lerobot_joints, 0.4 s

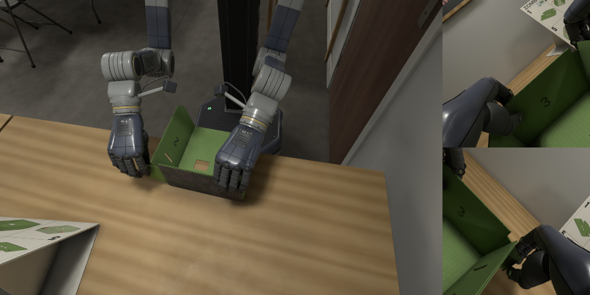R joints 2 43 -9 80 9 -74 -1, 659 -139 70, 21 4 -98, 96 17 21, 11, tips 14 30 124, 21 57 126, 4 55 125, -12 52 122, -27 54 110. L joints -21 41 19 79 8 -58 -22, 680 60 81, 41 -16 -90, -84 32 -44, 0, tips 15 -41 123, 20 -56 125, 4 -52 124, -12 -51 122, -28 -52 109. Torso joints 463. Base. Camera 921 129 601, -54 -15 -83, -16 99 -7
{"right_j1.pos": 1.9, "right_j2.pos": 43.0, "right_j3.pos": -8.9, "right_j4.pos": 80.5, "right_j5.pos": 8.6, "right_j6.pos": -73.6, "right_j7.pos": -1.1, "right_grip.pos": 12, "right_thumb_x.pos": 14.0, "right_thumb_y.pos": 29.6, "right_thumb_z.pos": 124.4, "right_index_x.pos": 21.2, "right_index_y.pos": 56.8, "right_index_z.pos": 125.9, "right_middle_x.pos": 4.2, "right_middle_y.pos": 54.8, "right_middle_z.pos": 125.1, "right_ring_x.pos": -12.5, "right_ring_y.pos": 52.3, "right_ring_z.pos": 122.2, "right_little_x.pos": -27.4, "right_little_y.pos": 54.1, "right_little_z.pos": 109.7, "left_j1.pos": -21.4, "left_j2.pos": 40.7, "left_j3.pos": 19.3, "left_j4.pos": 79.1, "left_j5.pos": 7.9, "left_j6.pos": -58.0, "left_j7.pos": -21.7, "left_grip.pos": 0, "left_thumb_x.pos": 15.2, "left_thumb_y.pos": -41.4, "left_thumb_z.pos": 123.0, "left_index_x.pos": 20.4, "left_index_y.pos": -55.6, "left_index_z.pos": 124.8, "left_middle_x.pos": 4.2, "left_middle_y.pos": -52.0, "left_middle_z.pos": 123.8, "left_ring_x.pos": -12.4, "left_ring_y.pos": -50.5, "left_ring_z.pos": 121.9, "left_little_x.pos": -28.1, "left_little_y.pos": -51.9, "left_little_z.pos": 109.1, "t1.pos": 462.6, "forward.pos": 0.0, "left.pos": 0.0, "turn_left.pos": 0.0}

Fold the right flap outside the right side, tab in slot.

{"right_j1.pos": 1.4, "right_j2.pos": 42.8, "right_j3.pos": -9.0, "right_j4.pos": 80.7, "right_j5.pos": 7.3, "right_j6.pos": -73.7, "right_j7.pos": 0.4, "right_grip.pos": 0, "right_thumb_x.pos": 16.9, "right_thumb_y.pos": 48.0, "right_thumb_z.pos": 119.4, "right_index_x.pos": 20.7, "right_index_y.pos": 46.5, "right_index_z.pos": 121.8, "right_middle_x.pos": 4.2, "right_middle_y.pos": 51.5, "right_middle_z.pos": 123.2, "right_ring_x.pos": -12.5, "right_ring_y.pos": 50.3, "right_ring_z.pos": 121.2, "right_little_x.pos": -27.4, "right_little_y.pos": 52.1, "right_little_z.pos": 109.7, "left_j1.pos": -21.4, "left_j2.pos": 40.0, "left_j3.pos": 19.3, "left_j4.pos": 78.6, "left_j5.pos": 8.7, "left_j6.pos": -56.9, "left_j7.pos": -22.5, "left_grip.pos": 0, "left_thumb_x.pos": 13.3, "left_thumb_y.pos": -65.4, "left_thumb_z.pos": 111.0, "left_index_x.pos": 19.7, "left_index_y.pos": -31.7, "left_index_z.pos": 112.9, "left_middle_x.pos": 4.7, "left_middle_y.pos": -45.0, "left_middle_z.pos": 119.9, "left_ring_x.pos": -12.4, "left_ring_y.pos": -50.4, "left_ring_z.pos": 121.9, "left_little_x.pos": -28.0, "left_little_y.pos": -51.9, "left_little_z.pos": 109.1, "t1.pos": 462.2, "forward.pos": 0.0, "left.pos": 0.0, "turn_left.pos": 0.0}
